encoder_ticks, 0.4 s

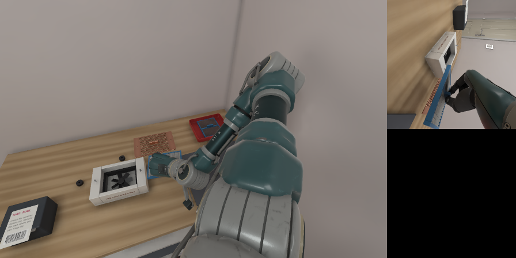R joints -14 96 -44 134 -29 -61 58, 366 -396 123, 39 -70 -60, 86 50 -3, 0, tips 16 37 124, 16 53 126, 7 45 63, -10 43 56, -22 42 51. Torso joints 746. Base. Head -64 44. Camera 87 -80 692, 31 -65 -69, -90 -43 0
1893,3141,1544,3571,1722,1348,2710,0,16,37,124,16,53,126,7,45,63,-10,43,56,-22,42,51,746,0,0,2048,1315,2546

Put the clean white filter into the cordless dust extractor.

2048,2878,1635,3501,1933,1386,2305,0,19,64,112,22,24,110,7,45,62,-10,43,56,-21,42,51,746,0,0,2048,1315,2546
